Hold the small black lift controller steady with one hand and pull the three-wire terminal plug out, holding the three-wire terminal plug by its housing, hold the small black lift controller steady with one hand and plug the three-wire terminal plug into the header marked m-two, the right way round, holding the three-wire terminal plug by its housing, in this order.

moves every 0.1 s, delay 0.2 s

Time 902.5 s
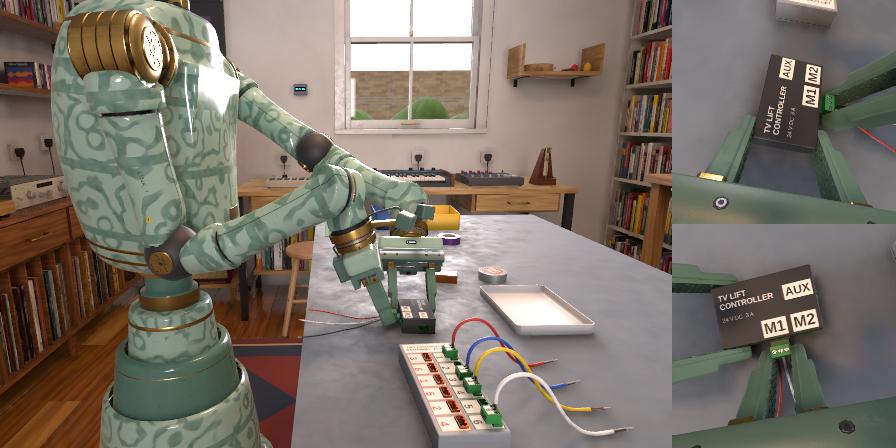C513 R521575415538592498496500400014e433552427 L532576423497571429400499504049e489516513

R495501494 L497502500
R497501491 L497502500
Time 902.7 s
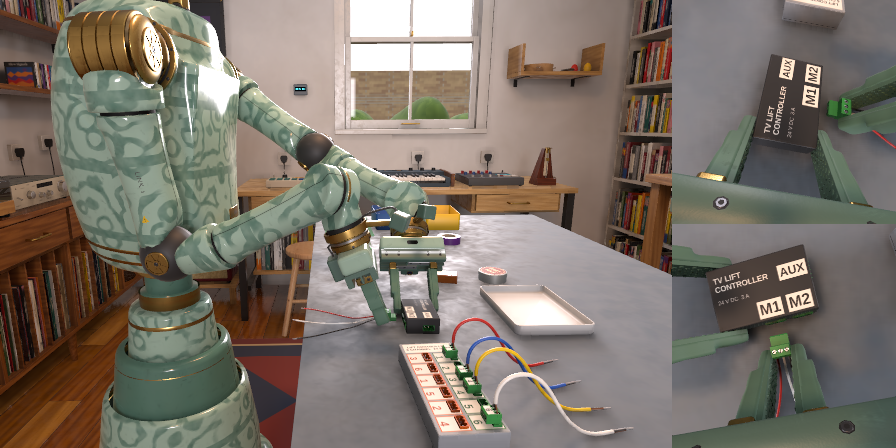C513 R519575415538593498497500400014e431552426 L533576422498571429400500503049e489516514

R500501489
R502502489
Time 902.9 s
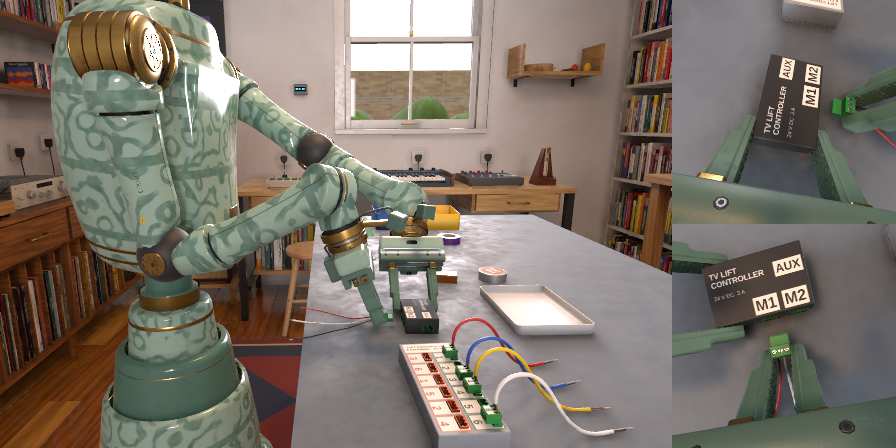C513 R518575413538593498497500400014e431552425 L532576423498571429400500503049e489517514

R505502491
R505501495
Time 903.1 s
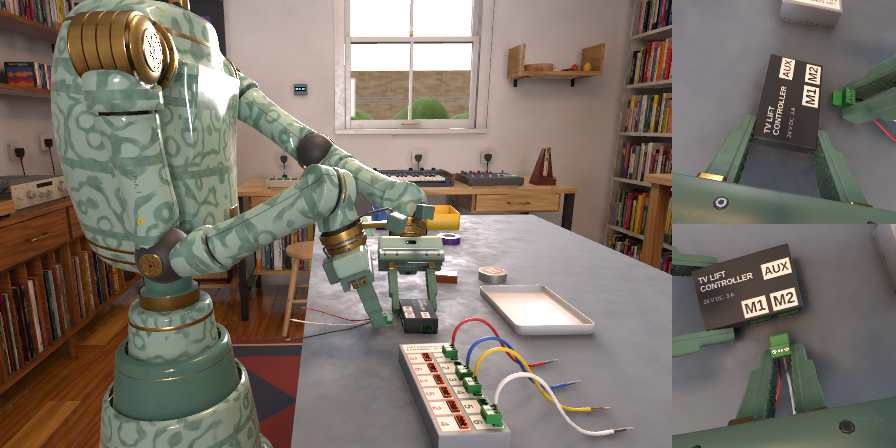C513 R519575411538593498496500400014e432552424 L532576423498571429400500503049e489517514

hold
hold
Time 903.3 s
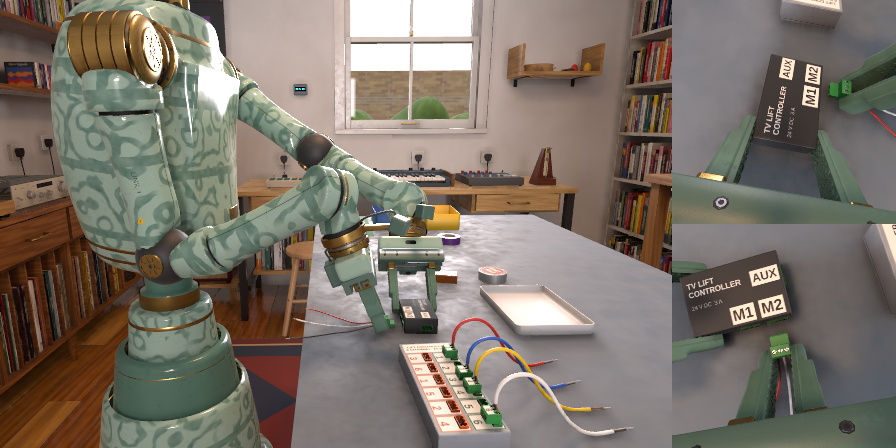C513 R520575409538593499497500400014e433552423 L532576423498571429400500503049e489517514

hold
R502501501500499500500
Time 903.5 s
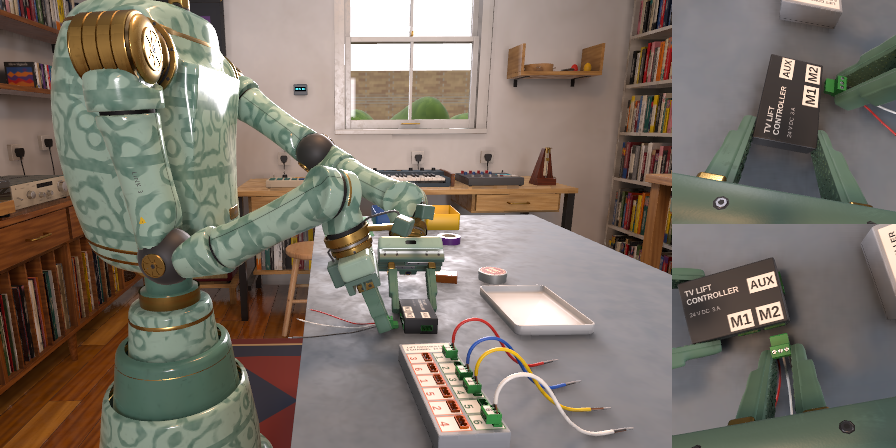C513 R520575409538593498496500400014e433552423 L532576423498571429400500503049e489517514

R504501501
R505501500
R505500500 L499502500500501500500
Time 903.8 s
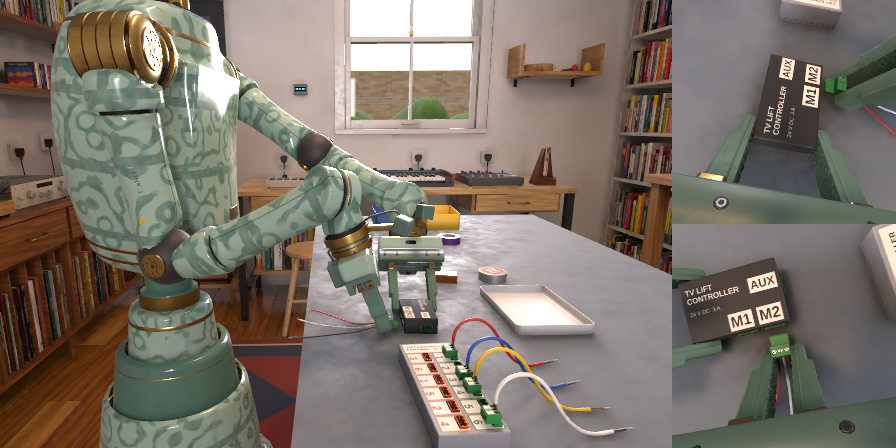C513 R521575409538593499497500400014e434552423 L532576423498571429400500503049e489517514

R505501500 L497502500500502500500
R505501500 L496502500
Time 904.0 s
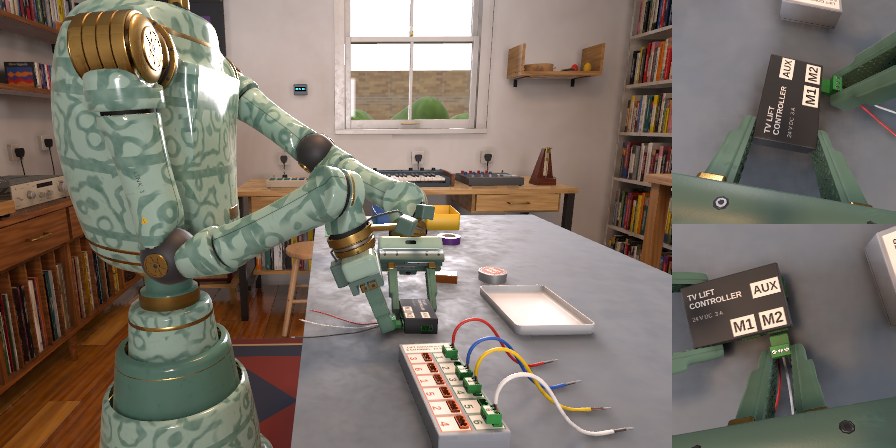C513 R522575409538593499497500400014e435552423 L532576423498571429400500503050e489517514

R506501500 L495502499500503500500
R507501500 L494502499
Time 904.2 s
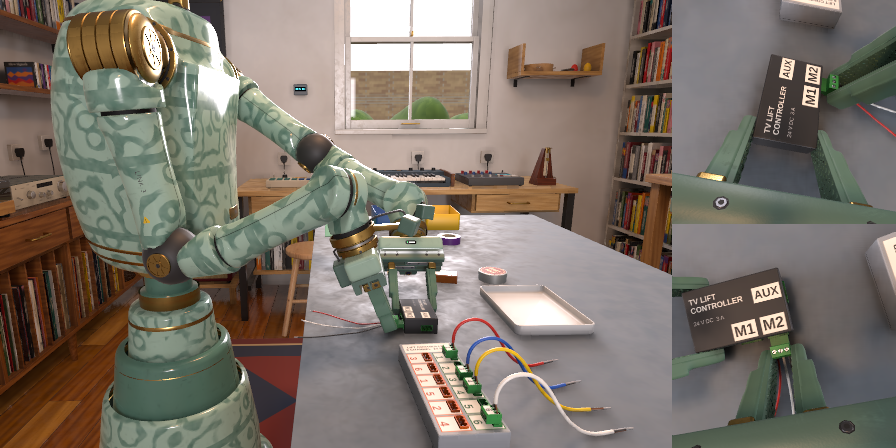C513 R522575409537593499497500400014e436552423 L532576423498571429400500503049e489517515

R508501500 L493502499
R508501500 L492502499500505501500
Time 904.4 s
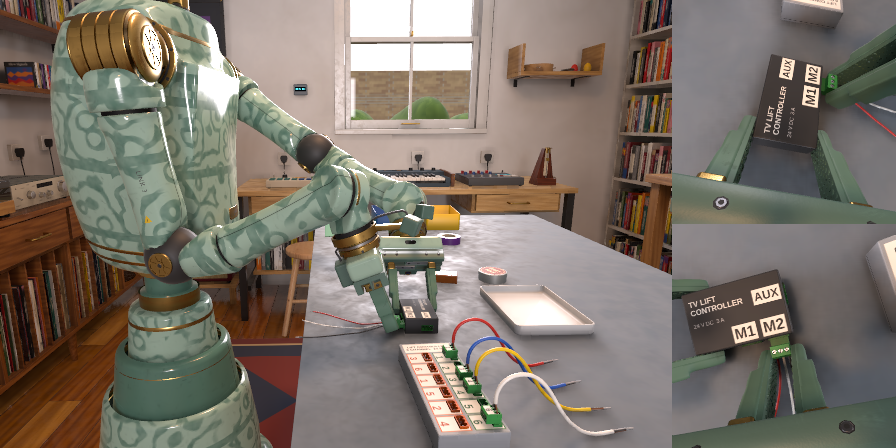C513 R523575409537593499497500400014e436551423 L532576423499571429400500502049e489517515

R507502500
R505502500
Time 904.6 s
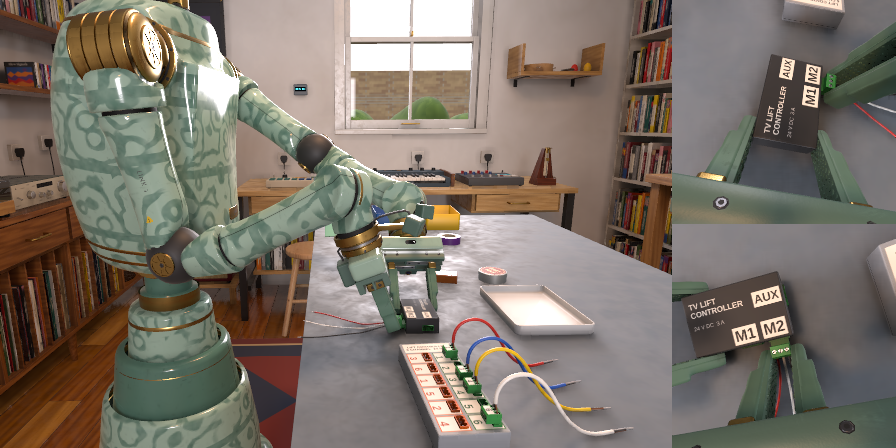C513 R524575409536593499497500400014e437551423 L532576423499571429400501502049e489517515

R504501500 L492502499
R502501500 L493502499500504501500
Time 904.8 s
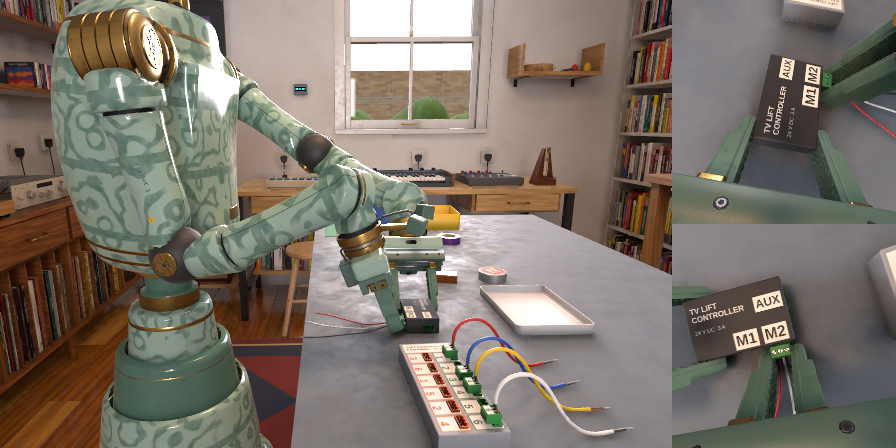C513 R524575409537593499497500400014e438551423 L532576423499571429400501502049e489517515

R499501500 L496502499500503501500
R497501500 L498502499500501501500
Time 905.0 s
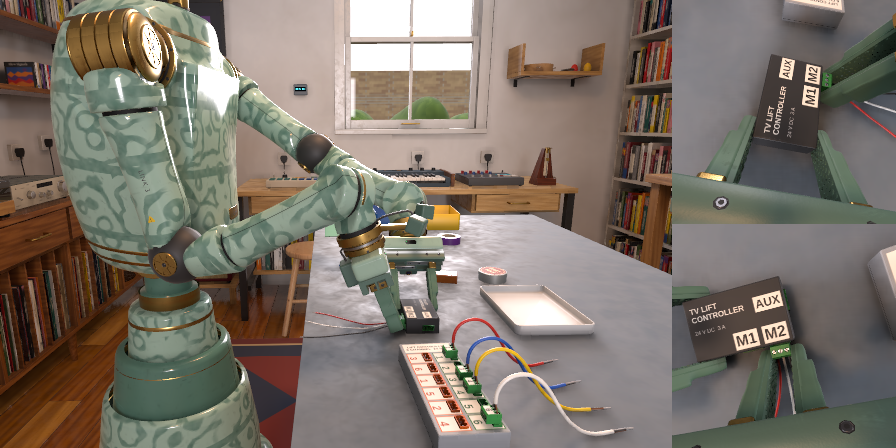C513 R524575409536593499497500400014e437551423 L532576423499570429400500502049e489517515

R497501500
hold
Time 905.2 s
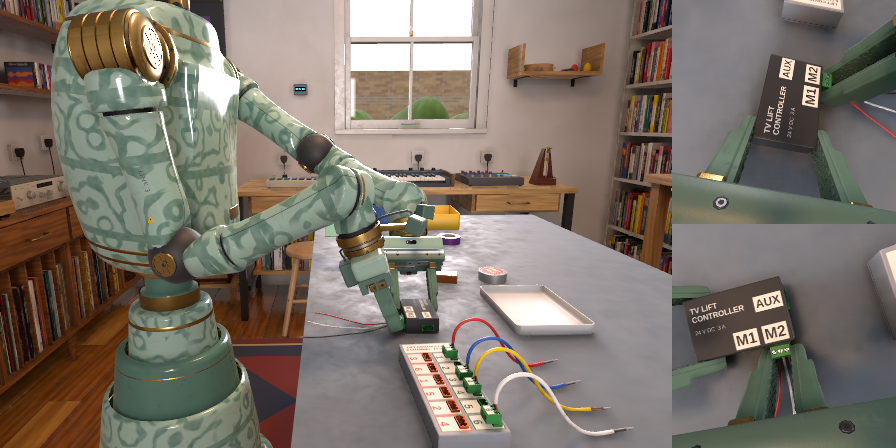C513 R524575409537593499497500400014e437551423 L532576423497570429400500503049e489517514

hold
R500501501500500500517 L500502500500500500522
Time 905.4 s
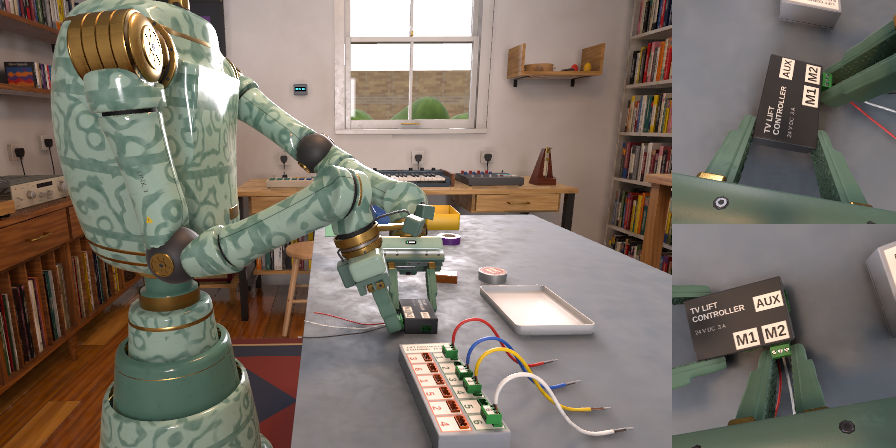C513 R524575409538593499497500400014e436551423 L532576422497570429400499504049e489517514

R500500501
R500497500 L499499501
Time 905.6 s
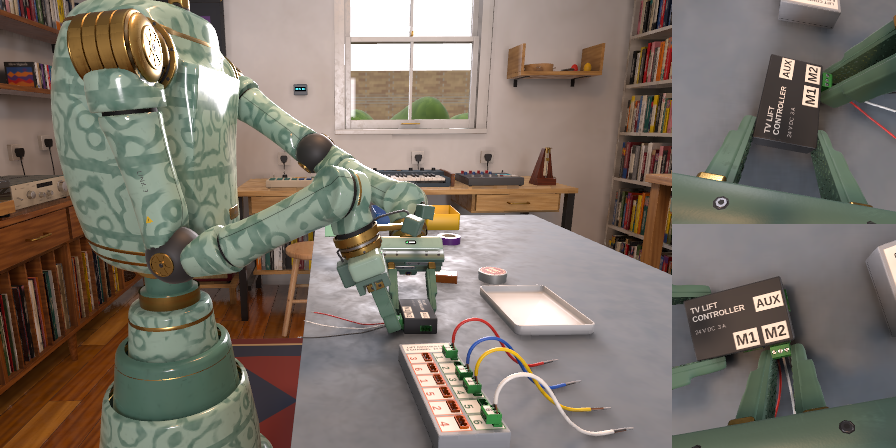C513 R524575409538593499497500400019e436551423 L532576423497570429400500504060e489517514

R499493499 L499494503
R497485500 L500484506
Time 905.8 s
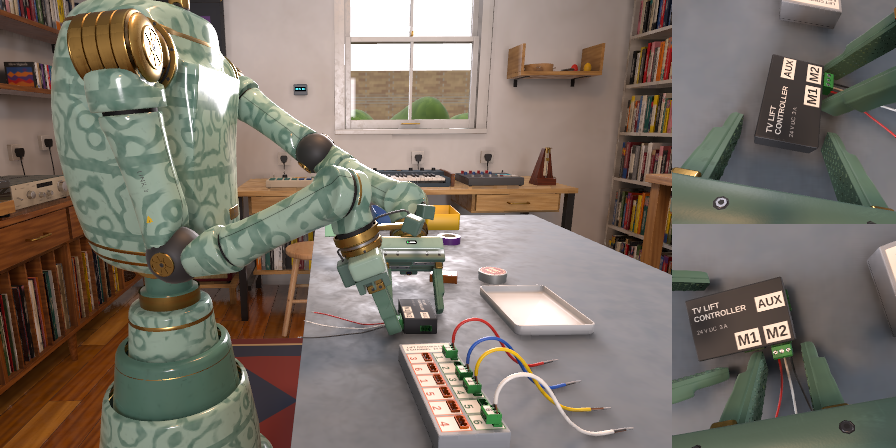C513 R524575409538593499497500400031e436551423 L532576423497570429400499504071e489517515

R496478501 L500477510
R493470501 L500469514
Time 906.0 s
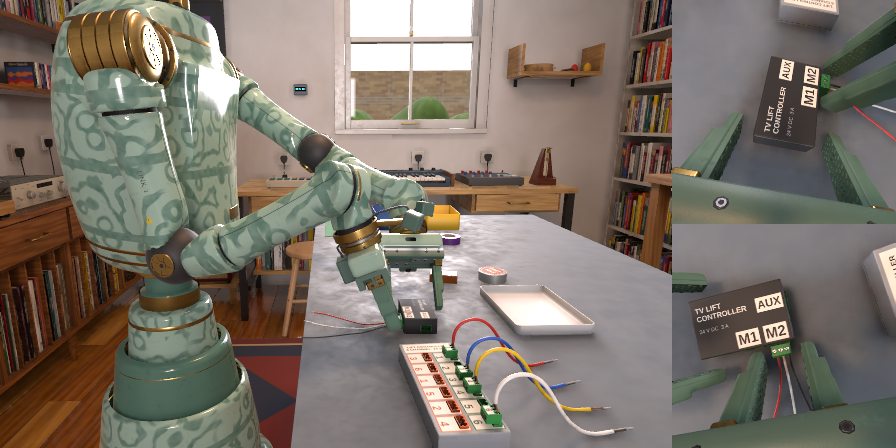C513 R523571409538593499497500400031e437551421 L532573424497570429400500503071e490517518

R490465500 L500464515
R490466500 L500465515
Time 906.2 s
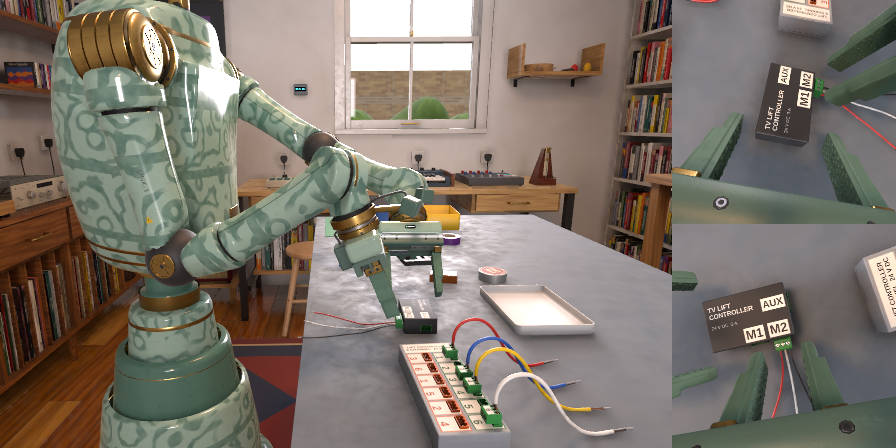C513 R522565409538592498497499400031e438551417 L532566427498570429400500503071e493515525

R492471501 L499469513
R494479501 L500477509
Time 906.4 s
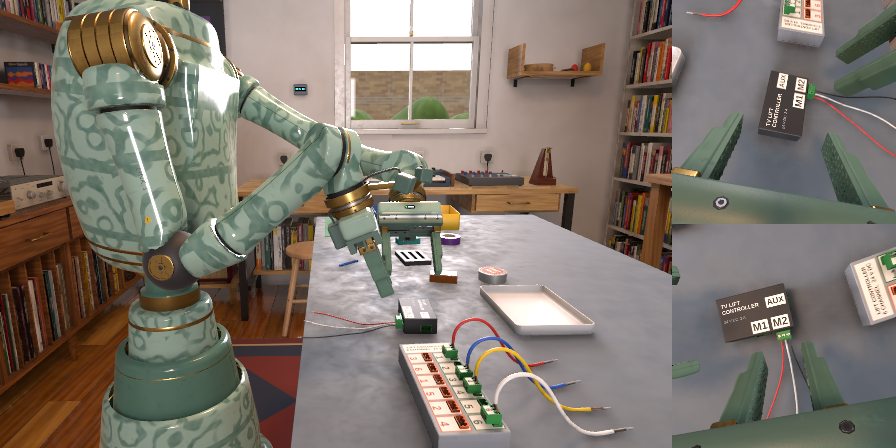C513 R519557409538592498497499400031e440550410 L532558430498571429400500503071e496512530

R496488500 L500487505
R498496500 L500495503
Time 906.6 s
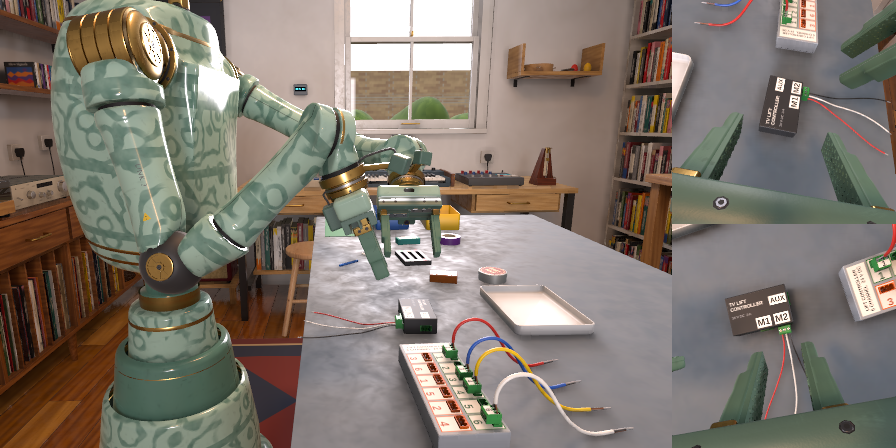C513 R518552409538592498497499400031e442549404 L532553432498570429400500503071e497510534

R499499500 L500499501
hold
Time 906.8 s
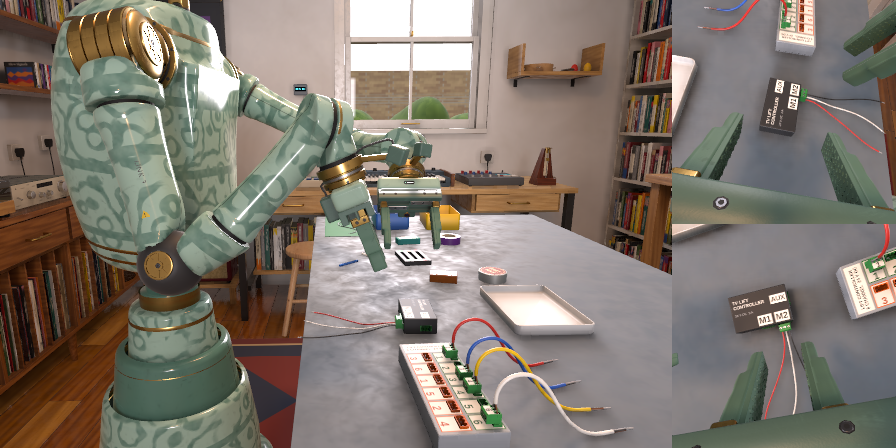C513 R518550409538593498497499400031e443548402 L532551433497571429400499503071e498510535

hold
L499501500
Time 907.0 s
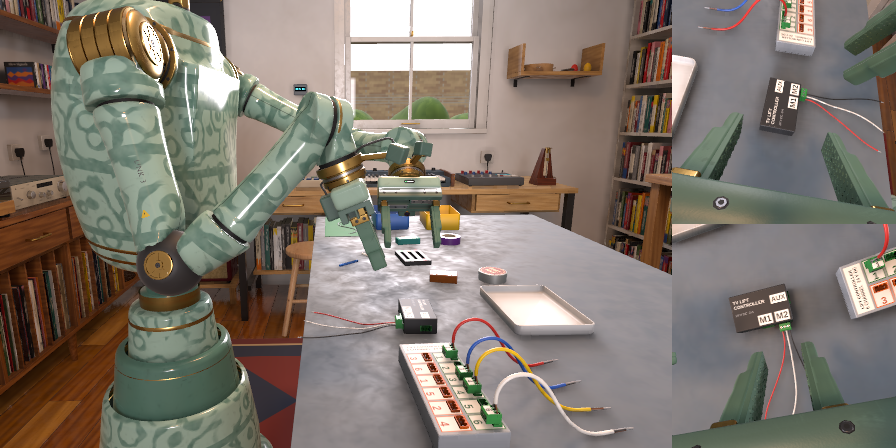C513 R517550409538593498497499400031e443548401 L532551433497570429400499503071e498510535

hold
hold
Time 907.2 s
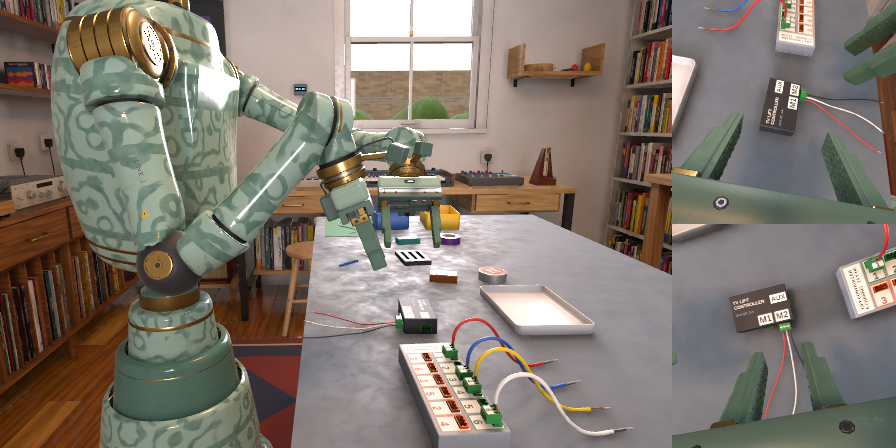C513 R517550409538593498497499400031e443548401 L532551433497570429400499503071e498510535

hold
hold
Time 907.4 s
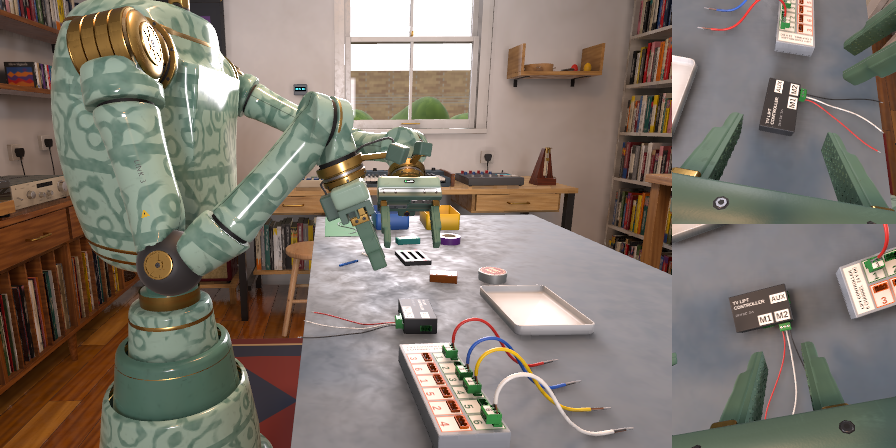C513 R517550409537593498497499400031e443548401 L532551433497570429400499503071e498510535

hold
hold
